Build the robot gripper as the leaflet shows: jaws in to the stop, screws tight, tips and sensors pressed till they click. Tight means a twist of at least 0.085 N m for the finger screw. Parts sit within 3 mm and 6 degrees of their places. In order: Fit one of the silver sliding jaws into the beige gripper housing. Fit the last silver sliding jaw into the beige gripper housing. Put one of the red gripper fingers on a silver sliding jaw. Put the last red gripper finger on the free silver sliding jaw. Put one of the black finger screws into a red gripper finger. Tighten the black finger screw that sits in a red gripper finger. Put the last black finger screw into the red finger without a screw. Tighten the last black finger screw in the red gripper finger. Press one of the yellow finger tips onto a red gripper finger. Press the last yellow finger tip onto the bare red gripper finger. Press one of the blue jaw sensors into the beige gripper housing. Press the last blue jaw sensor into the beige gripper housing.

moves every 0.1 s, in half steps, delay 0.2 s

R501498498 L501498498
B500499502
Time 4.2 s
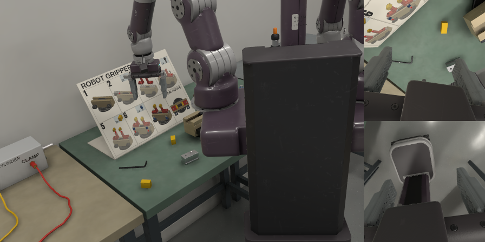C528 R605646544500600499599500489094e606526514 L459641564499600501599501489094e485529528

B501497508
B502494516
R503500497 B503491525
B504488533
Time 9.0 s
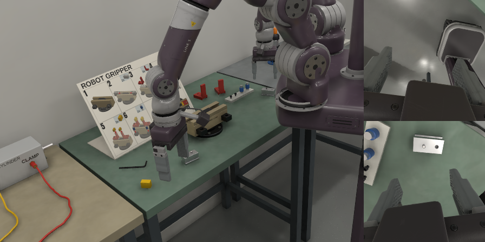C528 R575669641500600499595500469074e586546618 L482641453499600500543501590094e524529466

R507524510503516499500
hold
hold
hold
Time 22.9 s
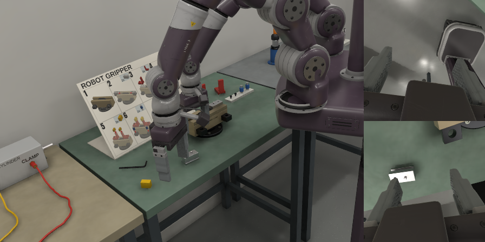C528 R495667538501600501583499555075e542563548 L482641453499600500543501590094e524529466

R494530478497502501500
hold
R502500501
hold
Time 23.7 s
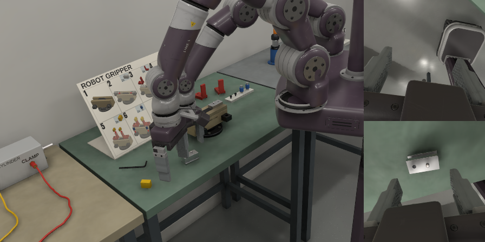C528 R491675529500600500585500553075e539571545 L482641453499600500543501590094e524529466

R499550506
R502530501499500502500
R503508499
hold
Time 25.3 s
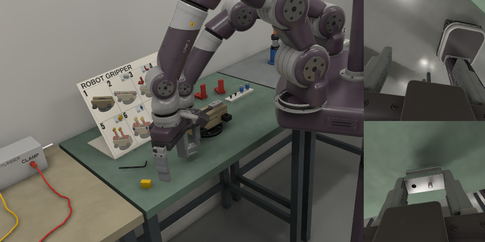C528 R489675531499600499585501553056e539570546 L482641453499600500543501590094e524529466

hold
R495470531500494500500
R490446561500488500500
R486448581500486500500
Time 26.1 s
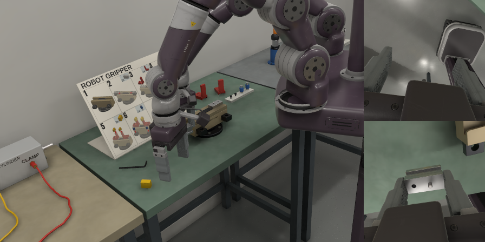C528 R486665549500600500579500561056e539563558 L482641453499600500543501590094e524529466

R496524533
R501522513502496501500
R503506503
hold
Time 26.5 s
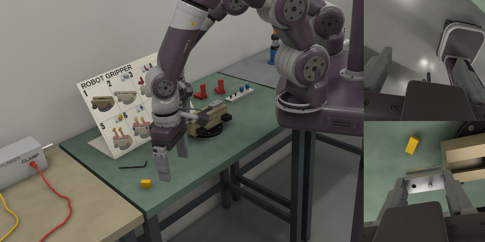C528 R483667561501600499576500565056e537565563 L482641453499600500543501590094e524529466

hold
hold
R505500504498502499500
R506502507
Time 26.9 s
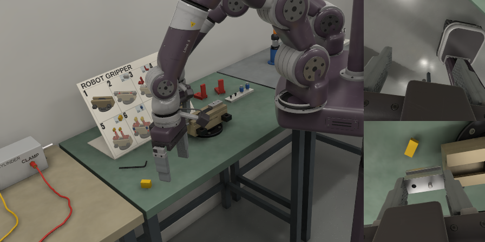C528 R483668561500600500575500566056e537566563 L482641453499600500543501590094e524529466

R506502507499502497500
R508500506
R508498506
R510496507
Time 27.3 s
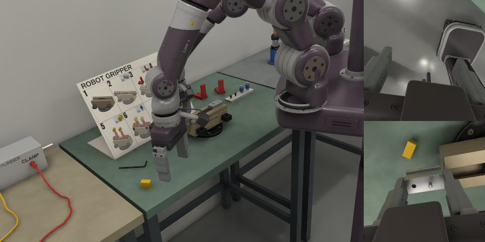C528 R484669562501600499576499565056e537567564 L482641453499600500543501590094e524529466

R510496507
R510496507
R508496506
hold
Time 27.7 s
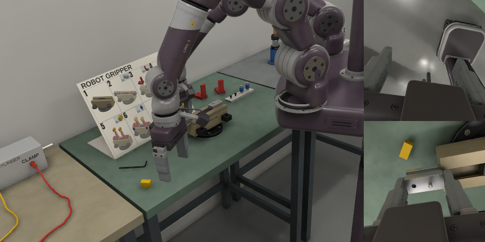C528 R485669563501600499576500565056e538566565 L482641453499600500543501590094e524529466

hold
hold
R515496511
R527496523
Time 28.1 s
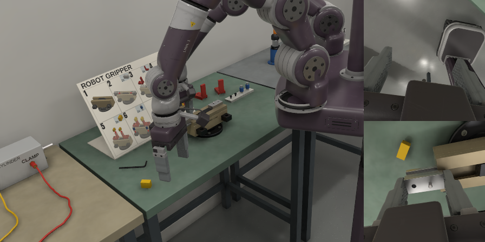C528 R486669564501600499576499565056e538565565 L482641453499600500543501590094e524529466

R534496528
R534496528
R534496528
R531496524
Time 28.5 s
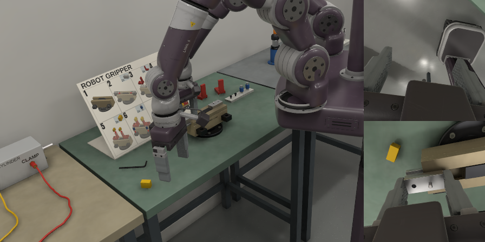C528 R492669569501600499576500565056e540562568 L482641453499600500543501590094e524529466

R522496519
R514496513
hold
R505496502
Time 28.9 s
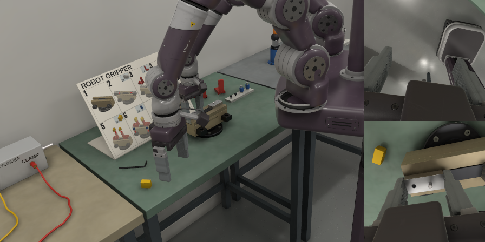C528 R496669573501600499576500565056e542559570 L482641453499600500543501590094e524529466

hold
hold
R505498502500500500516
hold
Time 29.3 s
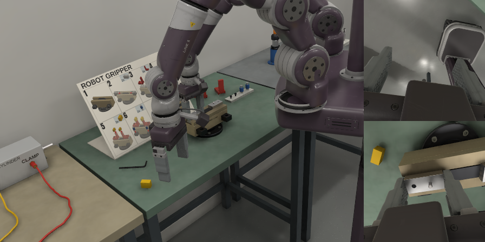C528 R496669573501600499576500565056e542559570 L482641452499600500543501590094e524529466

R504498502
hold
R502484501
R502458501
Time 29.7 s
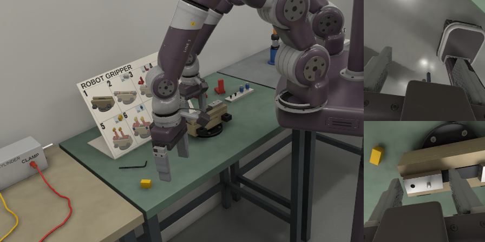C528 R496669573501600499576500565072e542559570 L482641453499600500543501590094e524529466

R512442523500488500464
R528444560500468500500
R539460594500458500500
R547480612501460498500
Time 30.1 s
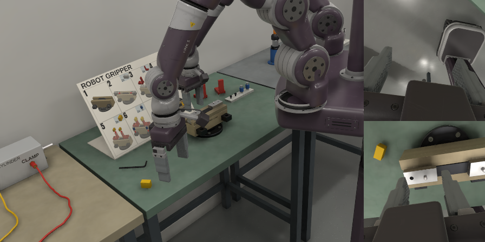C528 R499659578501600499569500573036e547551573 L482641452499600500543500590094e524529466

R549496618501464498500
R546504619502464501500
R549506618502462501500
R549506618503460499500
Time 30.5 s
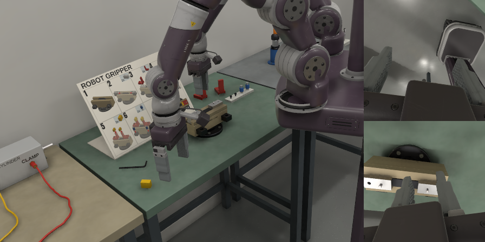C528 R507657599501600499549501587036e551548583 L482641453499600500543501590094e524529466

R549504618503460499500
R549504618503460499500
R550504620503460499500
R549506618503462499500
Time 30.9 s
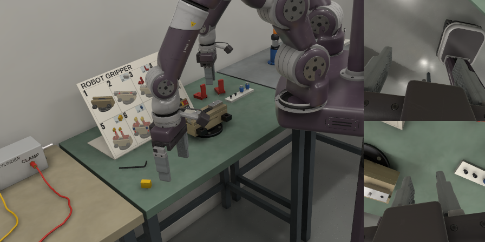C528 R518658627500600499517501598036e557550600 L482641453499600500543500590094e524529466

R547508617502466501500
R549510618502468501500
R542518599503470499500
R527532567504472500500
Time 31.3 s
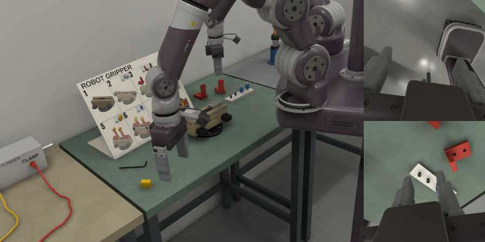C528 R527660651500600499491501600036e563556614 L482641453499600500543501590094e524529466

R515534535504478502500
R507518514502490501500
hold
hold
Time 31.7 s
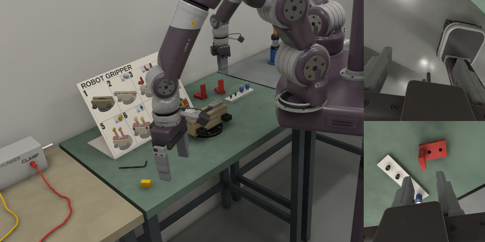C528 R531666661500600499476501597036e564563620 L482641453499600500543501590094e524529466

hold
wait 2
R501498498
hold
R501498498
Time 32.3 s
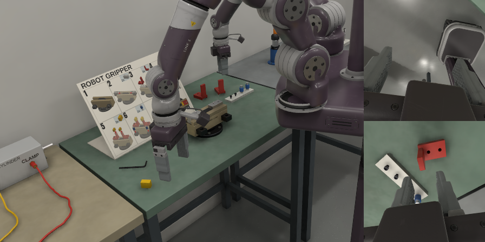C528 R531666661500600500476500597036e564563620 L482641453499600500543501590094e524529466

hold
hold
R489518495500498500500
R478538490500496500500
R482546492
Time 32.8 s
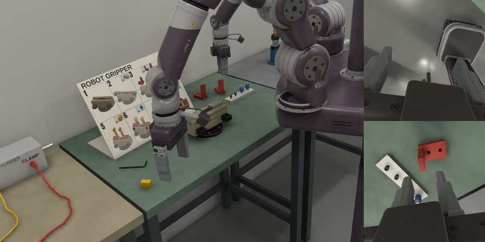C528 R531666661500600500476500597036e563564620 L482641453499600500543501590094e524529466

R495546498
R501546498
R503542499
R503524499e501526498 Le496500498
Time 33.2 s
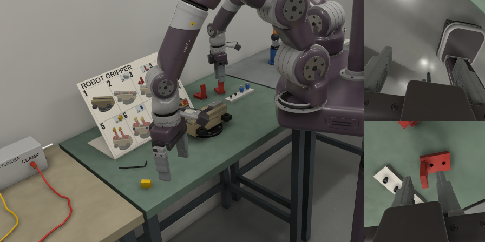C528 R527676659501600500475501597036e560572621 L482641453499600500543501590094e524529466

R503508499
hold
R503498499502500501464
hold
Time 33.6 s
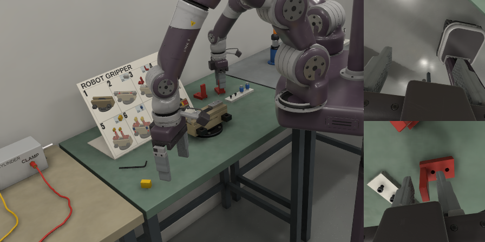C528 R528681659500600500475500597036e561576621 L482641453499600500543501590094e524529466

hold
hold
R500496500
R500484500
R503468499
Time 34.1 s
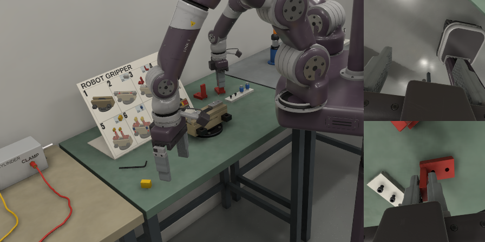C528 R528681659500600500475500597014e561575621 L482641453499600500543501590094e524529466

R503448499
R503438499
R501456498
R501484498
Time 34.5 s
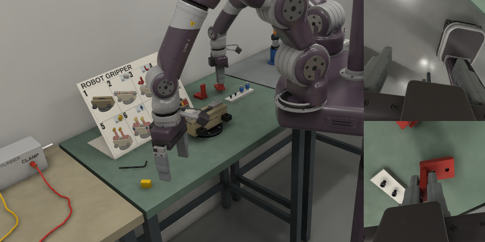C528 R527673660500600501475499597014e562568619 L482641453499600500543501590094e524529466

hold
R502498501
hold
hold
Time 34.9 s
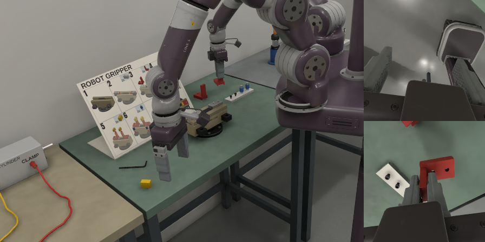C528 R527670659500600500475500597014e562567619 L482641453499600500543501590094e524529466

hold
R503496499
hold
hold
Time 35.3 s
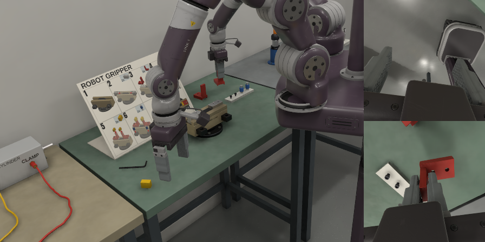C528 R528669659500600500475500597014e562567619 L482641453499600500543501590094e524529466

R503498499
hold
R498482479500514500500
R490456443499538502500
R485446410499548502500
R482454392498544499500
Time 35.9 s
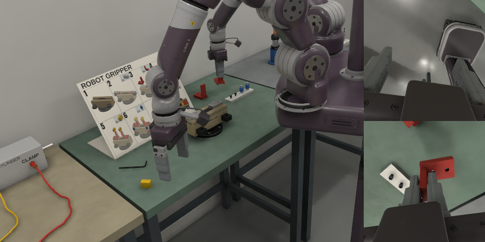C528 R526666654500600501487499599014e562561615 L482641453499600499543501590094e524529466

R480466386498540499500
R478474387497542501500
R478476387497546501500
R480476386497546501500
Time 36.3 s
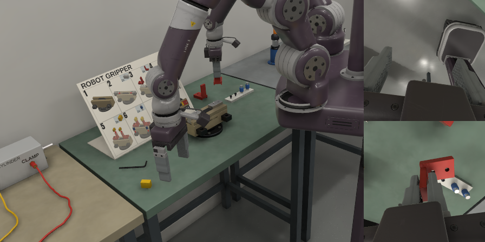C528 R522658631500600501520499598014e561550602 L482641453499600500543501590094e524529466

R481474385497546501500
R480474386497544501500
R480476386496542500500
R479480384496542500500
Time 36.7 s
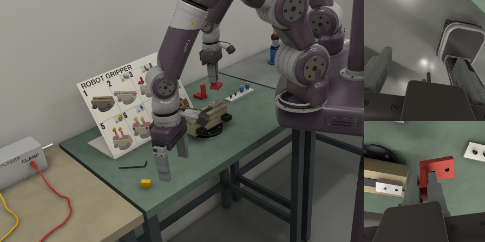C528 R517653610500600502548499588014e560545591 L482641453499600500543501590094e524529466

R484494403497538501500
R489518441497530501500
R497526472497520501500
R501514492
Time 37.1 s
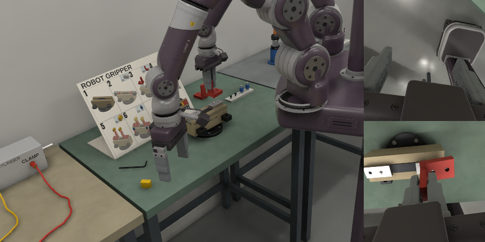C528 R513652588500600501572499569014e558542578 L482641452499600500543501590094e524529466

R503502499
R502498501500502500500
hold
hold
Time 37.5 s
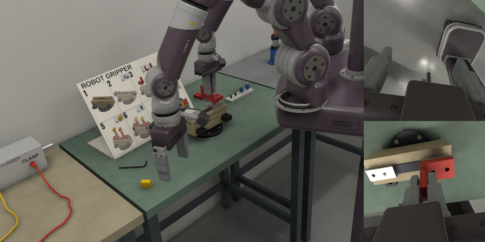C528 R513654587500600500575500566014e557543577 L482641453499600500543501590094e524529466

R502498501
hold
hold
R504498502
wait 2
R501498503
hold
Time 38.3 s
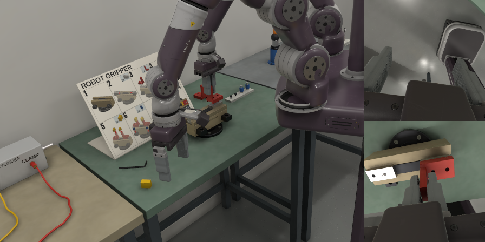C528 R513654587500600500576500565014e556543577 L482641453499600500543501590094e524529466

R502500501
R504502500
R504506500498500499500
R503508499
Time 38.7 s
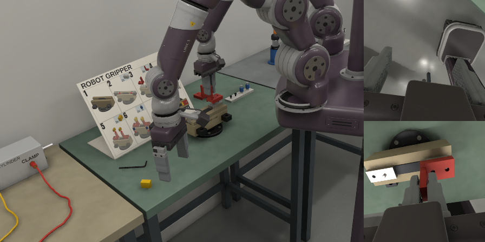C528 R513655587500600500576500565014e556544577 L482641453499600500543501590094e524529466

R502508501
R504508502
R504508502
R502508501
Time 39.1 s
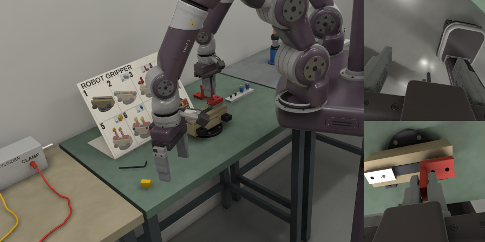C528 R513657587501600499576500565014e555545578 L482641453499600500543501590094e524529466

R502508501
R502508501
R504508502
R502498501
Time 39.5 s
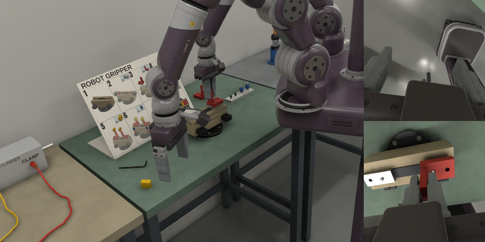C528 R513659587501600499576500565014e554546578 L482641453499600500543501590094e524529466

R504498502
hold
hold
hold
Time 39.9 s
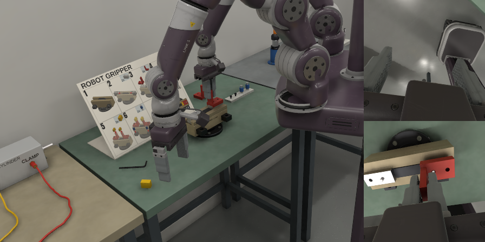C528 R513659587501600499576500565014e554546578 L482641453500600500543501590094e523529466

hold
R502498501500500500516
hold
hold
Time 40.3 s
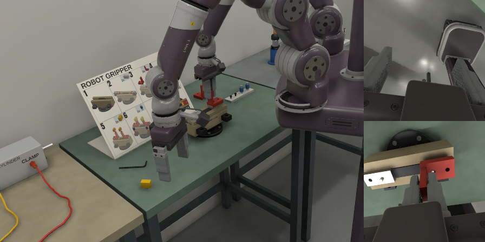C528 R513659587501600499576500565025e554546578 L482641453499600500543501590094e524529466

hold
hold
R504480502
R504458502
R504448500
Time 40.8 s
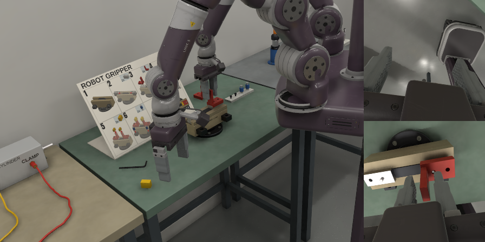C528 R513657587501600499576500565030e555545578 L482641453499600500543501590094e524529466

R503450503498504499506
R498456534499534497500
R492464573501570498500
R490490603502580501500
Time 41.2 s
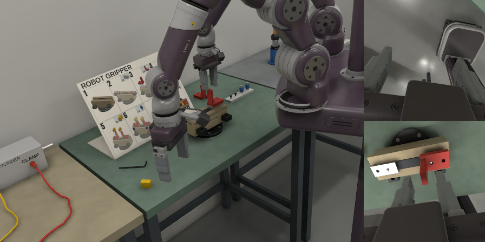C528 R512647589501600499582500558036e559539578 L482641452499600500543500590094e524529466

R490516618502574501500
R490534622502574501500
R488538621502576501500
R489538620502574501500
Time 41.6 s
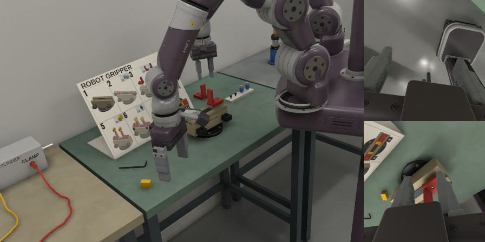C528 R510649613501600499600499504036e556545591 L482641453499600500543501590094e524529466

R488540621504572502500
R489542620504572502500
R490542612504570502500
R492546582504558502500
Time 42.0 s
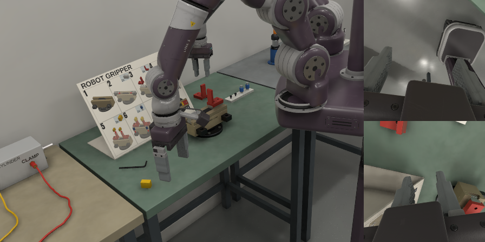C528 R507657638501600499588499452036e552559606 L482641453499600500543501590094e524529466

R496546544503542503500
R499528517503524503500
R502510505
hold
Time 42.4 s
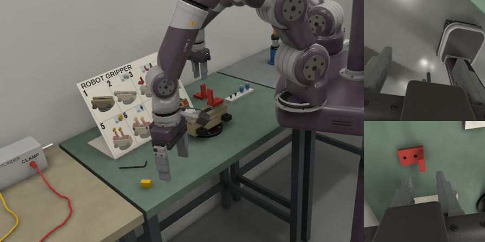C528 R505665650500600500567499426036e551571613 L482641453499600500543501590094e524529466

hold
hold
hold
R501498498
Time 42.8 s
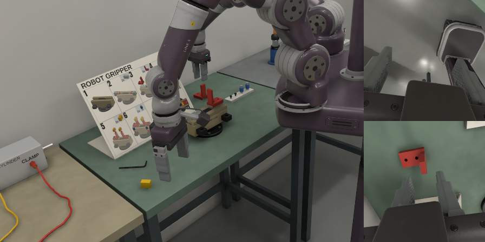C528 R506666650500600500567500426036e551571613 L482641453499600500543501590094e524529466

hold
R501498498
hold
hold
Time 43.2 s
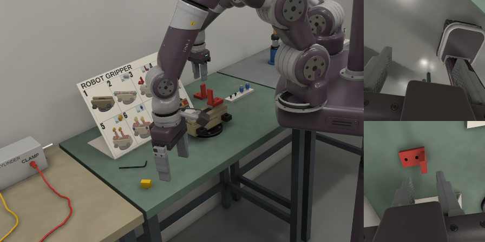C528 R505666650500600500567500426036e551571612 L482641453499600500543501590094e524529466

R508518506
R515538511
R513546510
R505546504500498500500
R502546501
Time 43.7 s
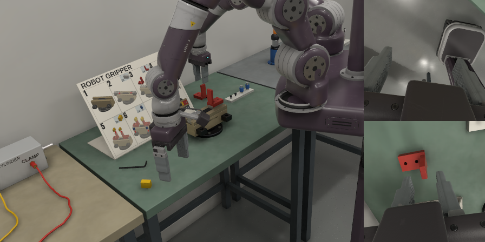C528 R507671651500600500567500426036e551576614 L482641453499600500543501590094e524529466

R501544498
R503526499
hold
hold
